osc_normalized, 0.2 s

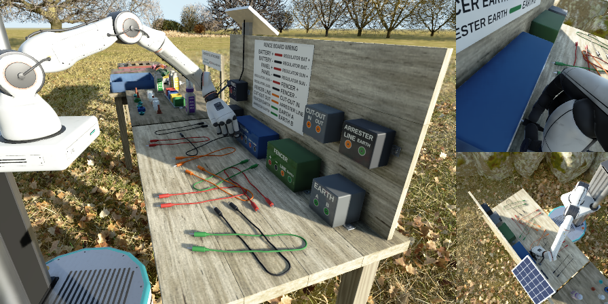R 710 367 28, 30 13 -94, 30 -95 -3, 0, tips 24 53 154, 26 78 157, 10 65 89, -15 62 79, -32 60 72. Base. Camera 587 -823 495, 7 91 -42, 100 -8 0

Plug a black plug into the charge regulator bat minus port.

[0.007, 0.002, 0.000, 0.000, 0.000, 0.000, 1.00, 0.000, 0.000, 0.000, 0.000, 0.000, 0.000, 0.000, 0.000, 0.000, 0.000, 0.000, 0.000, 0.000, 0.000, 0.000, 0.000, 0.000, 0.000]
